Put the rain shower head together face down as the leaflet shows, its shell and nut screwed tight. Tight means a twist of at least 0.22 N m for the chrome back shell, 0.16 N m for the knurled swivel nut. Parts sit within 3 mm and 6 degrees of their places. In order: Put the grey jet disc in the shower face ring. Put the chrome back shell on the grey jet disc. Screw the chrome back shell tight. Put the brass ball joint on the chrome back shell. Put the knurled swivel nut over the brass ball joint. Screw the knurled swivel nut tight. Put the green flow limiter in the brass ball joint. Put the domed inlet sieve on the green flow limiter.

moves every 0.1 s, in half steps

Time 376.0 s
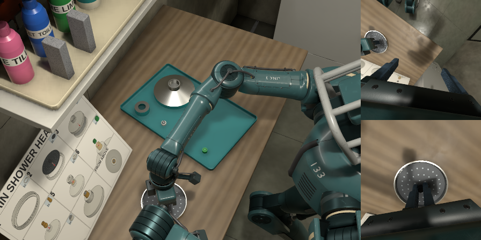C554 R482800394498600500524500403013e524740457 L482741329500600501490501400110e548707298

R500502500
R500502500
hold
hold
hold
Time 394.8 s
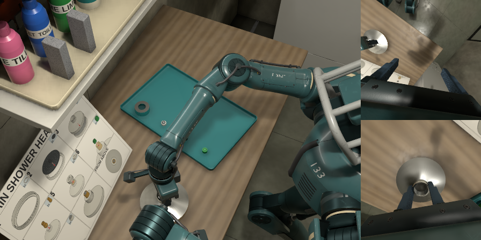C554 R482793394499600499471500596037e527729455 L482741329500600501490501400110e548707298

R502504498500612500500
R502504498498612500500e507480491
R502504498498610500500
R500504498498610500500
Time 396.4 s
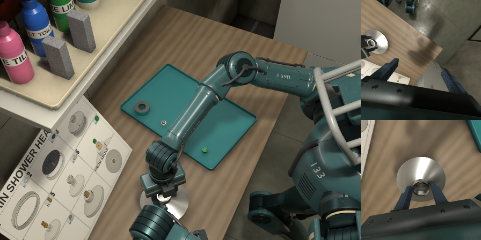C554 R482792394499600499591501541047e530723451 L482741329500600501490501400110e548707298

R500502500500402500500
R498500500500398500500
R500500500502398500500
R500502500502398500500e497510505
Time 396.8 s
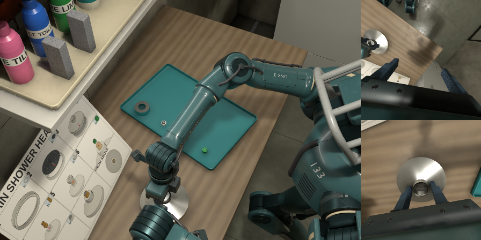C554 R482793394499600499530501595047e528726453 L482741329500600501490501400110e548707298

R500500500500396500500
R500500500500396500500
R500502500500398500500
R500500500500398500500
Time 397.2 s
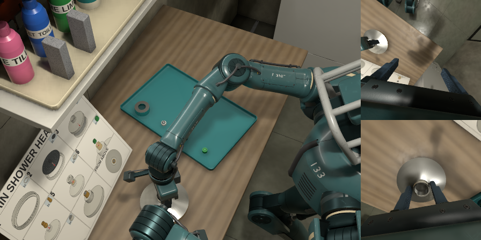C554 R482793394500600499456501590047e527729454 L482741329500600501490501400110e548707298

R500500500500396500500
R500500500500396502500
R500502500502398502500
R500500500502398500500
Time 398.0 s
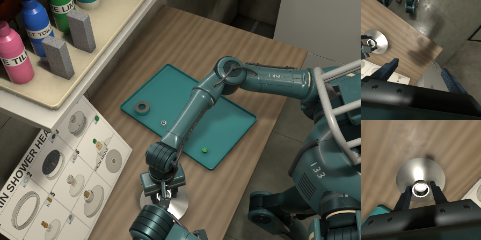C554 R482793394499600500409499458047e525735456 L482741329500600501490501400110e548707298

R500502500500398500500
R500502500500396500500
R500500500500396500500
R500500500502396500500
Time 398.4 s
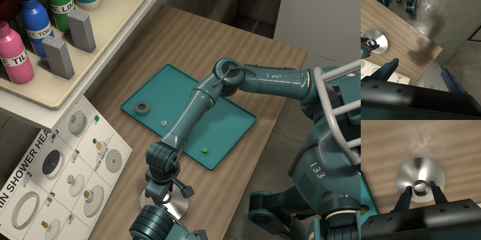C554 R482793394499600499455499411047e525737457 L482741329500600501490501400110e548707298

R500500502502400500500
R500500500502416500500
R500500500500438500500
R500500500500466500500
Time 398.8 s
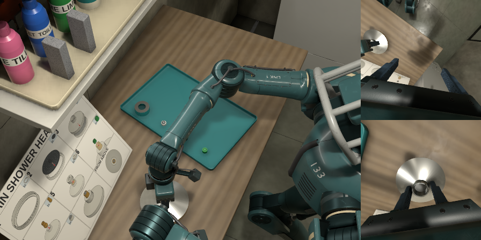C554 R482793394499600499518499402047e525739457 L482741329500600501490501400110e548707298

hold
hold
R500500498500500500460
R500500498500500500460
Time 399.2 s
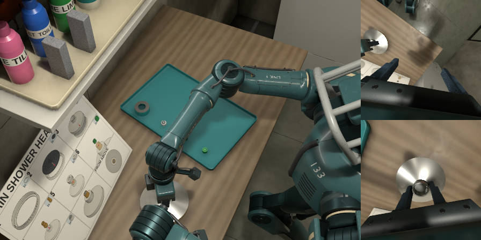C554 R482793394499600499520500402038e524739457 L482741329500600501490501400110e548707298

R500500500500500500460
R500502500500500500490
R500502500500500500490e502492500
R500502500500500500490
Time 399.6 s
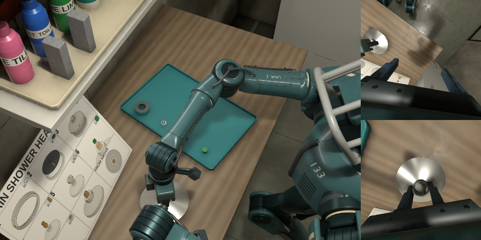C554 R482793394499600499520500402037e525738457 L482741329500600501490501400110e548707298

hold
hold
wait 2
R500504500500516500500
R500506502500538500500
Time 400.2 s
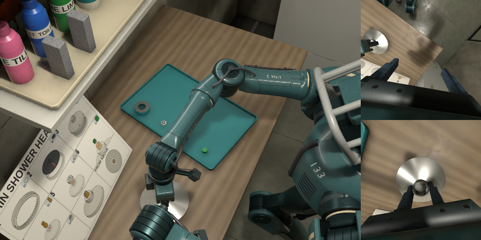C554 R482793394499600499516500401037e525738457 L482741329500600501490501400110e548707298

R500506502500568500500
R500508502500594500500
R500508502498606500500
R502508502498608500500
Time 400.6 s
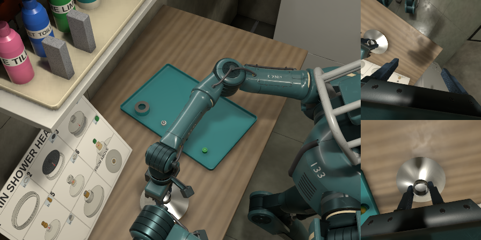C554 R482793394499600500447499415037e525736456 L482741329500600501490501400110e548707298

R502508502498608500500
R502510502498608500500
R502512502498608500500
R502512502498608500500e502488502
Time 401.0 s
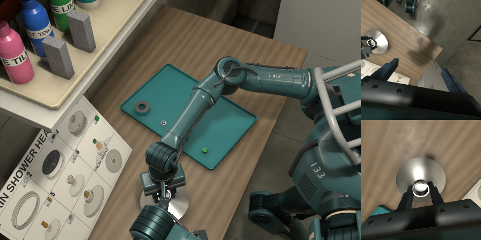C554 R482793394499600499402499479037e525735456 L482741329500600501490501400110e548707298

R502514502498608500500
R502516502500608500500
R502516502500608500500
R502516502500608500500
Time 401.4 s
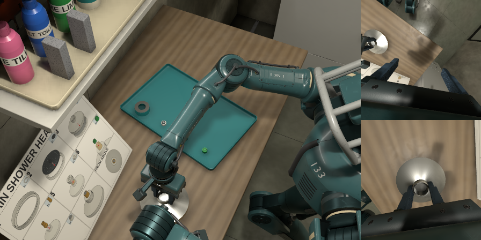C554 R482793394499600499417500555037e526732456 L482741329500600501490501400110e548707298

R502516500500608500500
R502516500500608498500
R502516500500608498500
R502516500500602498500e505488493
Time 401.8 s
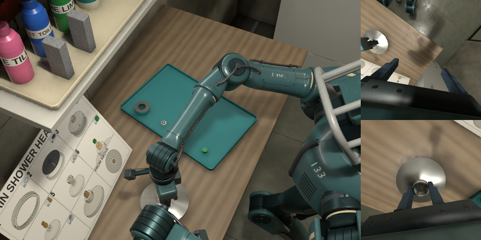C554 R483793394499600499471500596037e527730455 L482741329500600501490501400110e548707298

R502516500500578498500
R502516500500548498500
R502514500500522498500
R502514500500508498500
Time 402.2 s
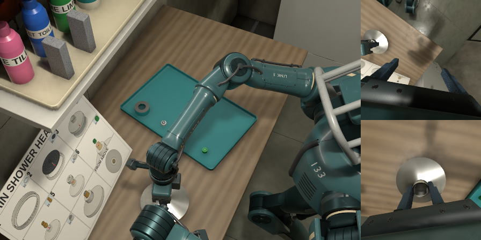C554 R483793394499600499509501600037e528728454 L482741329500600501490501400110e548707298

hold
hold
R500506500
R500500500500502500513
hold
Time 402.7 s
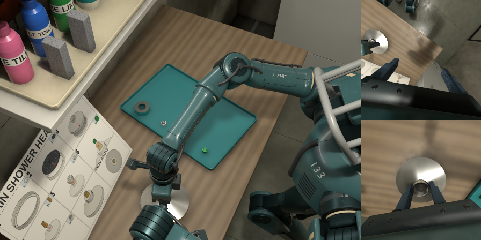C554 R483793394499600499509501600047e528727454 L482741329500600501490501400110e548707298

hold
hold
R500496500500498500500
R500486500500484500500
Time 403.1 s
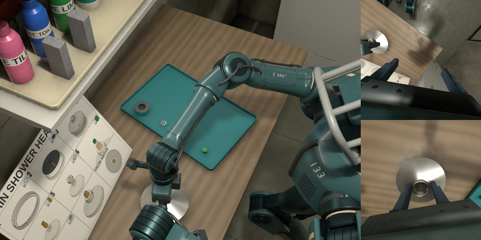C554 R483793394499600499509501600050e528727454 L482741329500600501490501400110e548707298

R500470502500470500500
R502446510500464500500
R506428521500462500486
R511428545500460500500
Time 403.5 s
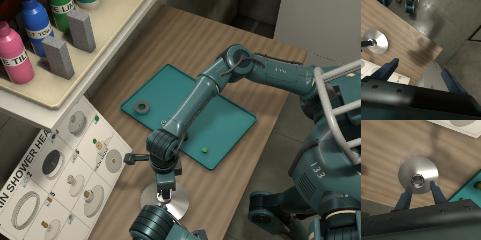C554 R484780397499600499481501598042e529723457 L482741329500600501490501400110e548707298

R516442570500460500500
R519464588500462498500
R522484596502462498500
R522498598502462500500
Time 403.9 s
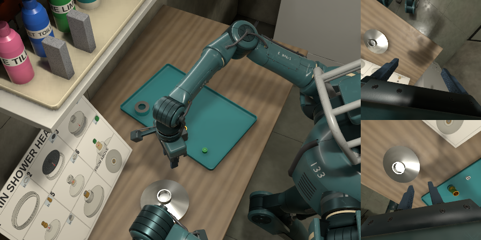C554 R487774413499600499456500590036e533719474 L482741329500600501490501400110e548707298

R522508598500462500500
R524518597500462498500e533510588
R522524596502460498500
R521528592502460500500
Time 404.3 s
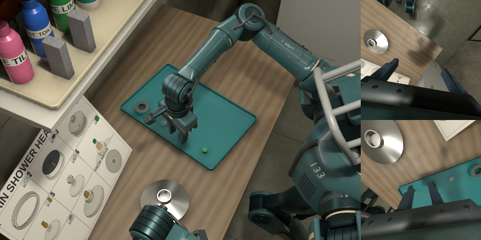C554 R492777437499600499429500571036e540721494 L482741329500600501490501400110e548707298

R521532588500462500500
R517534568500462498500
R510532547502464498500
R504524522502478500500
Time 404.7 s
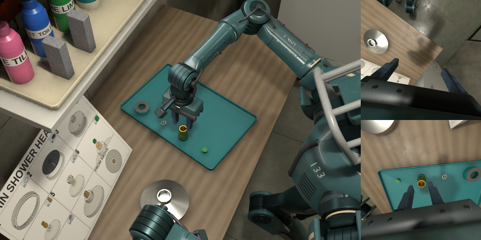C554 R495784450499600499413500550036e546727506 L482741329500600501490501400110e548707298

R501516508500492500500
R500508500
R500506500
hold
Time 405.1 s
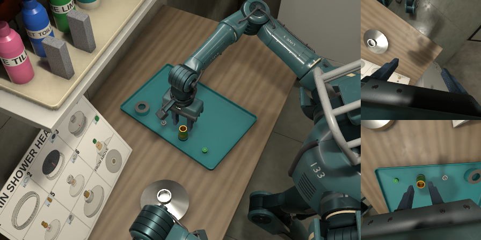C554 R495786450499600499412500548036e546728507 L482741329500600501490501400110e548707298

hold
hold
R500502500
hold
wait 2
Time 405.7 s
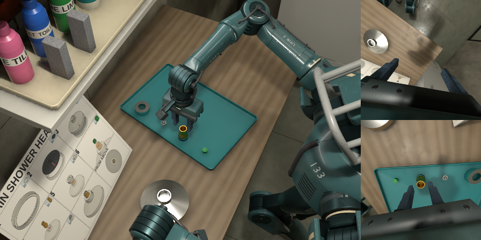C554 R495786450499600499413500548036e546729507 L482741329500600501490501400110e548707298

R502514500
R502528500
R500534500
R500528500
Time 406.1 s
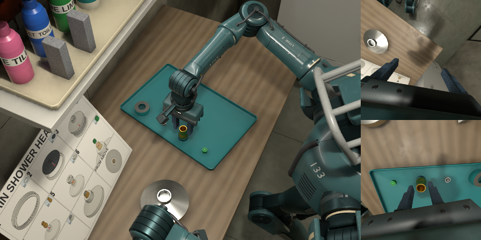C554 R495792450499600499413500549036e545731507 L482741329500600501490501400110e548707298

R500516500e500500500
R500506500
hold
R500500500500500500463
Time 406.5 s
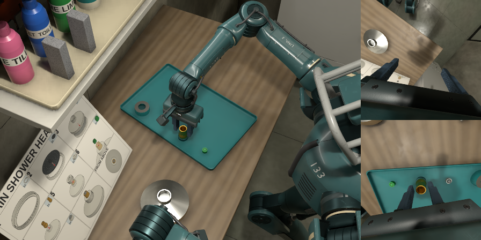C554 R495793450499600499413500549036e545731507 L482741329500600501490501400110e548707298

hold
hold
hold
hold
hold
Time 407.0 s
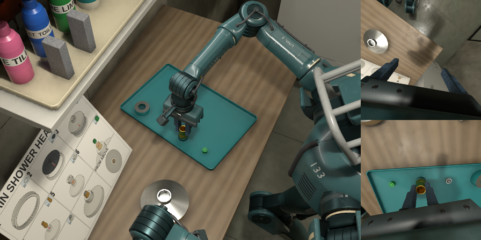C554 R495793450499600499413500549022e545731507 L482741329500600501490501400110e548707298

R502490500500484500500
R500476498500468500500
R499450492500460500500
R495428481500460500500
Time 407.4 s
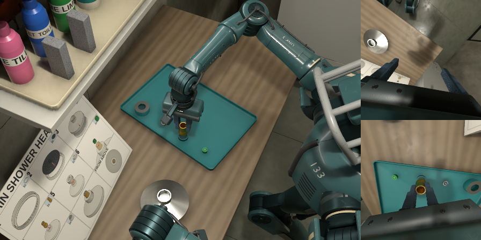C554 R495786449499600499404499527022e546729507 L482741329500600501490501400110e548707298

R489422457500462500500
R483432436500462500500
R480450418500460500500
R478468406500460502500e461480421
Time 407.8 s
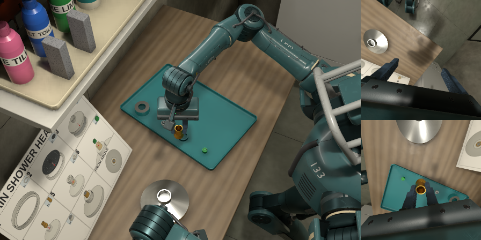C554 R492773435500600499400500498022e540724496 L482741329500600501490501400110e548707298

R478482402500462502500e462486415
R476490401500462502500e463496413
R478502400500462500500e465506410
R478508400500460500500e471510408
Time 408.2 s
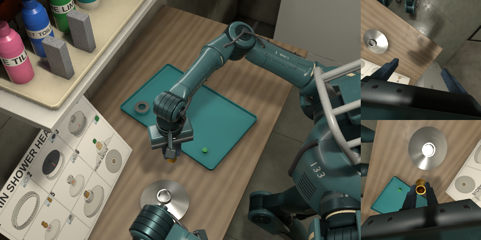C554 R487772413500600500405500470022e532723477 L482741329500600501490501400110e548707298

R478514402500460502500
R479520408500462502500
R482524428498462500500
R488526451498464500500
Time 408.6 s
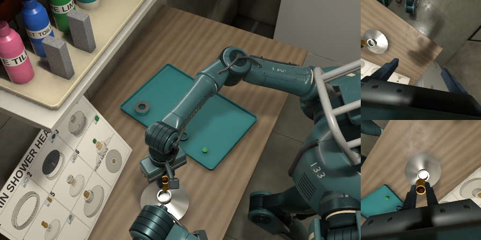C554 R484775397500600500416500446022e528727458 L482741329500600501490501400110e548707298

R492520477500478502500
R497514494500492502500
R500508500
R500506502
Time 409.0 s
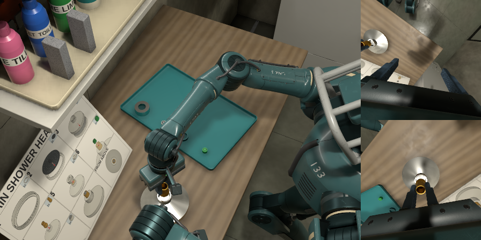C554 R483779394499600499422499438022e527729455 L482741329500600501490501400110e548707298

hold
R500502500
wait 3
R500502500
R500506500
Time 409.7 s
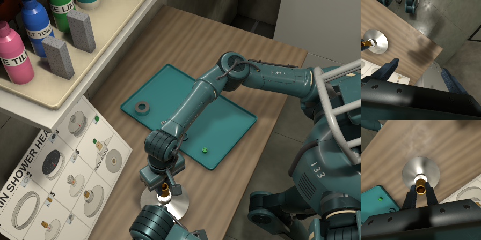C554 R483780394499600499422499438022e527730455 L482741329500600501490501400110e548707298

R500514502
R500520502
R500524500
R500522500
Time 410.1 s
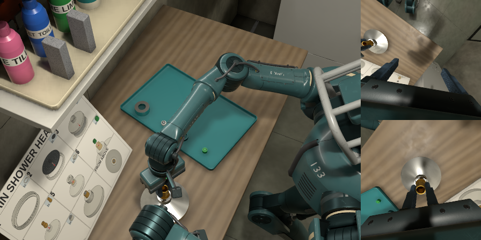C554 R483784394499600499422499438022e526731456 L482741329500600501490501400110e548707298

R500516500
R500508500500500500514
R500504500
hold
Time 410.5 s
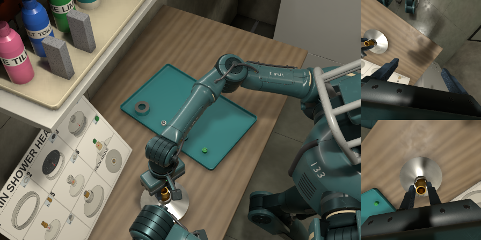C554 R483786394499600499422499438035e526732456 L482741329500600501490501400110e548707298

hold
hold
hold
R500482500500508500500
R499466504500518500500
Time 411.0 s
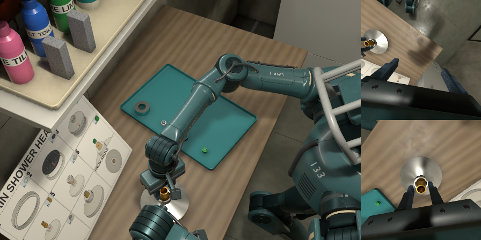C554 R483783394499600499419499441036e526732456 L482741329500600501490501400110e548707298

R494462527500522500500
R487472555500522500524
R479484582500522500500
R474496602500522498500
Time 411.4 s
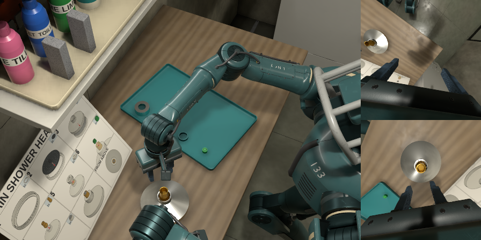C554 R479778407499600499410499455050e527729464 L482741329500600501490501400110e548707298

R473504610500520498500
R474510612500520500500
R473512610500520500500e517502566
R473514610500522500500
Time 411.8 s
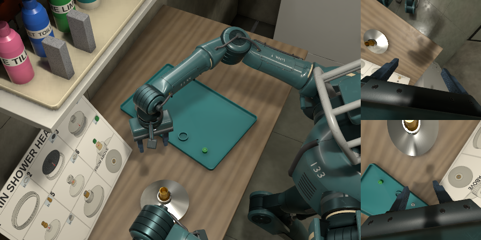C554 R473780431499600499405499470060e530730480 L482741329500600501490501400110e548707298

R473516610500522500500
R473518610500522500500
R473520610500520500500
R473522608502520500500
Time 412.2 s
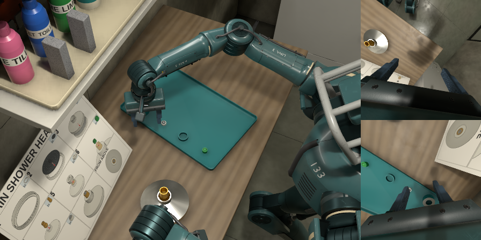C554 R467784455499600499401499485060e533733491 L482741329500600501490501400110e548707298

R473526608502522500500
R474528604500522500500
R479526584500522500500
R485526559500520500500
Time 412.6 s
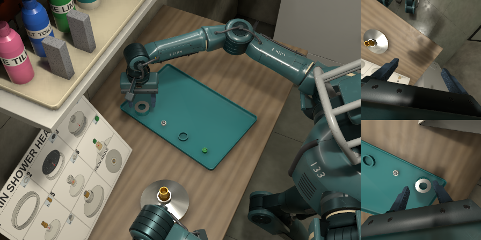C554 R462790475499600499400499502060e535737496 L482741329500600501490501400110e548707298

R491520530
R498514511502504500500
R500508500
R500506498
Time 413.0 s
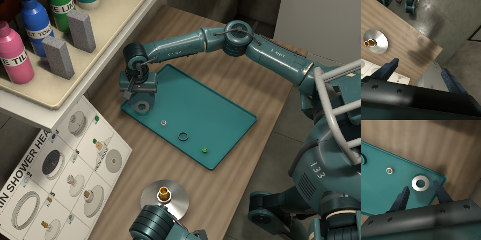C554 R461793477500600499400500505060e535739496 L482741329500600501490501400110e548707298

hold
R500502500
hold
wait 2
R502514498
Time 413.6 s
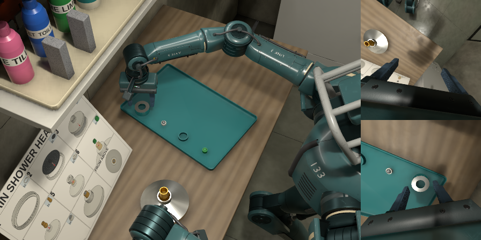C554 R461793477499600500400499505060e535740496 L482741329500600501490501400110e548707298

R501528496
R502532498
R500528500
R500518500
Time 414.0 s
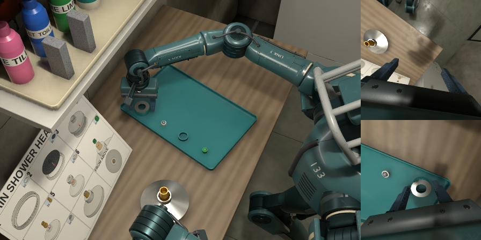C554 R462799477500600500400500505060e535742497 L482741329500600501490501400110e548707298

hold
hold
R500500500498500500460
R500500500498500500460
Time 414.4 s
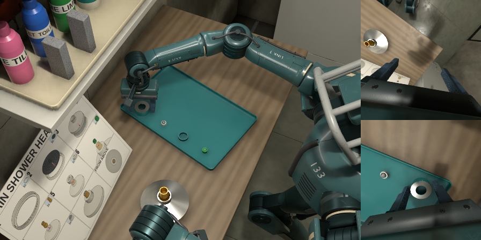C554 R462800476499600499400499505058e535743497 L482741329500600501490501400110e548707298

R500500500500500500460
R500500500500500500460
R500500500500500500490
R500500500500500500490
R500500500500500500490
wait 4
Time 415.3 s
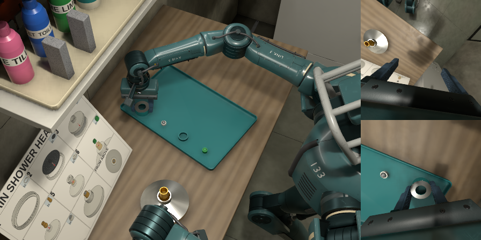C554 R462800476499600499400499505047e535743497 L482741329500600501490501400110e548707298

R500490500500484500500
R500476498500468500500
R501452494500462502500
R504432485500462500500
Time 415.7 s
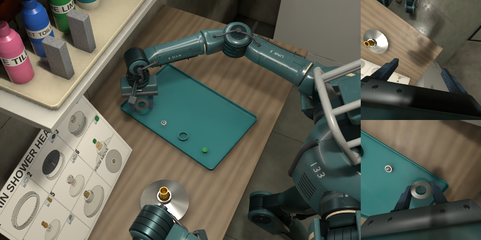C554 R462795476499600499401499486047e535741497 L482741329500600501490501400110e548707298

R507420468500464500500e502458486
R510418452500464500500e501454480
R515424441502462500500
R518430434500462500500
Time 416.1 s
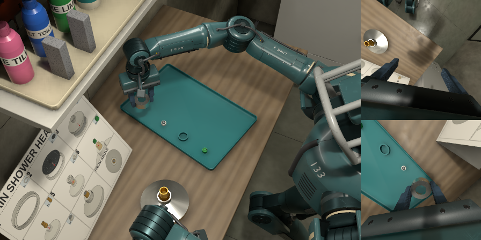C554 R464778467499600499409499459047e535732493 L482741329500600501490501400110e548707298

R517436428500464500500
R518440424500464500500
R519446420500462500500
R519450418500462500500
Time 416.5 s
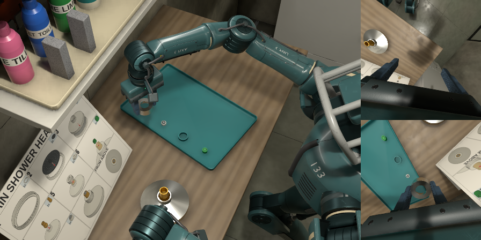C554 R468765451499600499423499436047e534726486 L482741329500600501490501400110e548707298

R521456416500462500500
R520460414500464500500
R522466411500464500500
R522472409500462500500
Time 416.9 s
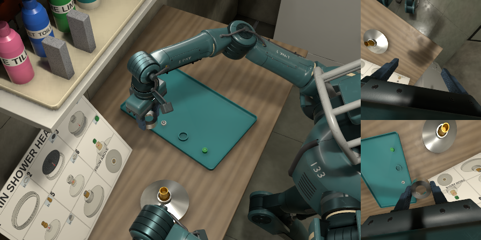C554 R473757432499600500444499417047e532721476 L482741329500600501490501400110e548707298

R521480407500462500500
R523488405500462500500
R523502405500462500500
R521516407500464500500
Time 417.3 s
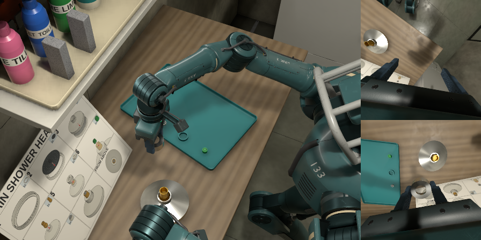C554 R477754414499600500467499406047e531720462 L482741329500600501490501400110e548707298

R521538416500464500500
R518556426500462500500e492522463
R513572445498462500500e489528482
R508580464498462500500e485536494
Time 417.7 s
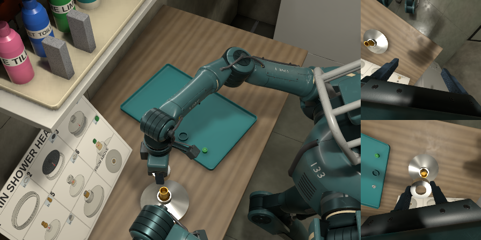C554 R482763397499600500494500400047e529725454 L482741329500600501490501400110e548707298

R505570481500464500500e488532502
R503554491500466500500
R500532498500478500500
R498518502
